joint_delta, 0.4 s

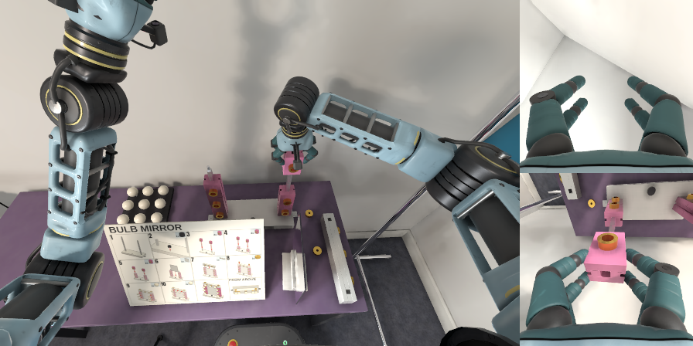R joints 71 28 -74 94 -124 97 152, 543 -113 1093, 28 -13 -95, 4 99 -12, 44, tips 18 -29 130, 19 31 131, -19 31 131, -19 -29 131. L joints 33 20 -15 126 -71 4 13, 465 101 1553, 37 -47 80, 54 81 22, 56, tips 18 36 131, 19 -36 131, -19 -37 131, -19 36 131. Torso joints 853. Base. Head -2 52. Camera 130 -3 1546, 61 -3 -79, -4 -100 0

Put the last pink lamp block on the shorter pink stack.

R442493462460447423500485t500520494i500467488m500467488r500532488 L500496501497500503498501t500501500i500500500m500500500r500500500 B500500500
